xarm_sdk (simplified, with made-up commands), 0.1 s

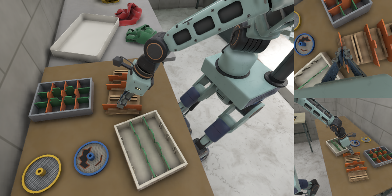R 537 -47 58, 40 -18 -90, -45 -90 -2, 3. Camera 627 326 569, -29 -54 -79, -90 44 3
arm.set_servo_cartesian([537.5, -46.6, 58.3, -179.0, -26.2, -26.9])
arm.set_gripper_position(17)

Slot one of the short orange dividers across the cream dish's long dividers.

arm.set_servo_cartesian([537.4, -46.6, 63.0, -179.0, -26.1, -26.8])
arm.set_gripper_position(0)
